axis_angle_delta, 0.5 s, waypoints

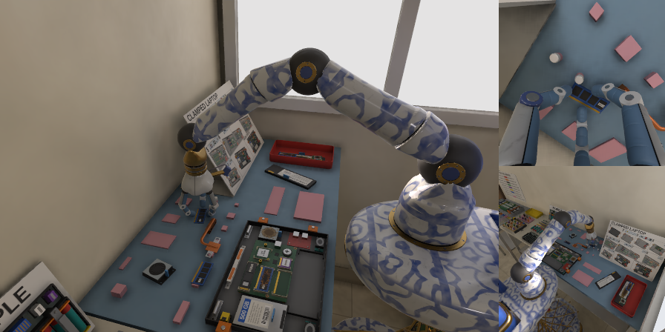R 641 -47 816, 3 -11 -99, -22 97 -12, 36, tips 0 -26 147, 23 13 146, -23 13 146. Base. Camera 303 649 1401, 23 -84 -50, -97 -26 0

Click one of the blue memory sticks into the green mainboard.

position: 0.0 0.0 -0.1; rotation: -0.55 -0.59 -0.59 0.1; gripper: 2.0; thumb: 0.0 0.9 -0.1; index: -0.6 -0.3 0.0; middle: 0.7 -0.4 0.0
base: 0.0 0.0 0.0
